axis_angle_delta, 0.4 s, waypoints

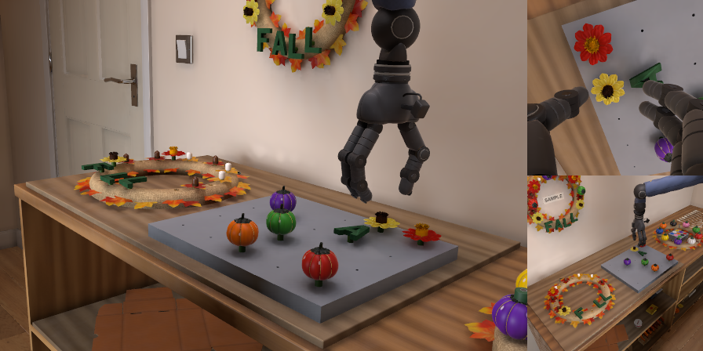R 765 -524 127, 0 -1 -100, -79 61 -1, 69, tips 0 -46 177, 15 45 178, -15 44 178. Camera -162 -802 372, 85 47 -24, 49 -87 3

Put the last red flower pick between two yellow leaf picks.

position: -0.6 -7.2 -3.2; rotation: -0.03 -0.02 -1.00 11.1; gripper: 6.9; thumb: 0.0 0.0 0.0; index: 0.0 0.0 0.1; middle: 0.0 0.0 0.0
